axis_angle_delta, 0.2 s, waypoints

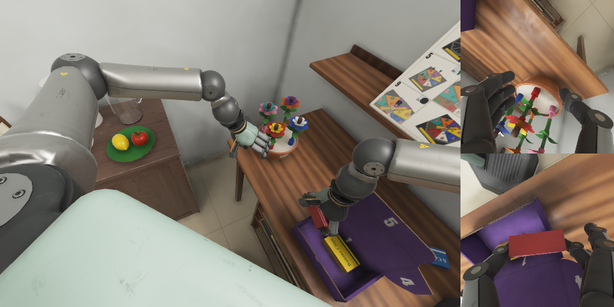R 414 -144 888, -3 -5 -100, 87 48 -6, 64, tips 0 -40 145, 23 78 145, 0 41 146, -23 78 145. L 547 139 935, 28 -36 -89, 11 93 -34, 69, tips 0 44 145, 23 -42 146, 0 -42 147, -23 -42 147. Base. Camera 121 33 1501, 52 26 -81, 44 -90 0

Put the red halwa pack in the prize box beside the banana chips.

right position: -3.9 -3.2 0.4; rotation: 0.20 -0.02 0.98 8.7; gripper: 4.9; thumb: 0.0 1.5 -0.2; index: 0.0 0.0 0.0; middle: 0.0 -2.1 -0.3; ring: 0.0 0.0 0.0
left position: 0.0 0.0 0.0; rotation: 0.99 0.01 0.14 0.1; gripper: 7.0; thumb: 0.0 0.0 0.0; index: 0.0 0.0 0.0; middle: 0.0 0.0 0.0; ring: 0.0 0.0 0.0
base: 0.0 0.0 0.0
